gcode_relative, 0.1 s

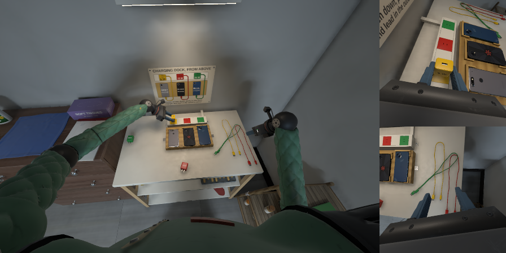R 567 -413 999, 45 13 -88, 26 -97 -1, 60. L 843 45 867, -1 -77 -64, -100 1 0, 38. Base. Head -6 50. Camera 138 -8 1611, 63 -7 -77, -10 -99 0

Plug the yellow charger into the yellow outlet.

T2 G91 G1 X-0.1 Y0.2 Z-1.0 A0.0 B0.0 C0.0 S27.5
